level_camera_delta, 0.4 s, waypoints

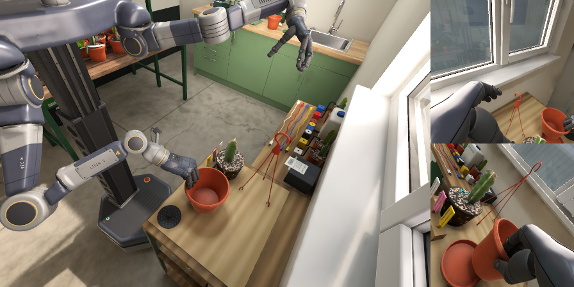R -35 619 391, 26 96 -14, 97 -26 0, 0, tips 17 39 123, 21 54 125, 4 48 125, -12 45 121, -28 48 109. L 252 273 648, -45 78 -44, -61 10 79, 96, tips 15 12 123, 21 -106 124, 4 -106 125, -13 -107 122, -28 -104 102. Base. Camera 769, 6 73 68, 100 -9 0

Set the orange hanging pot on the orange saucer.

R480508546499500500500t503543472i498472484m502488492r502496497l500499499 L500500500500499500500 B500500500
